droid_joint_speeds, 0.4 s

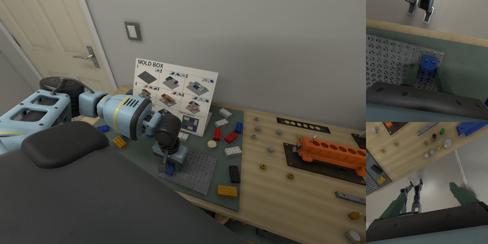R joints 129 68 -87 119 -70 106 -126, 368 -330 332, 0 0 -100, 0 -100 0, 110. L joints 90 57 -100 126 70 -77 83, 343 238 35, -2 0 -100, -19 98 0, 41. Torso joints 481. Base. Head 33 45. Camera 128 44 566, 59 38 -71, 54 -84 0

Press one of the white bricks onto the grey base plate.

[-0.01, -0.01, 0.00, 0.00, 0.00, 0.00, 0.00, 0.00, 0.25, 0.04, 0.05, -0.01, 0.26, -0.10, -0.49, 0.62, 0.001, 0.000, 0.000, 0.000, 0.00, 0.00]
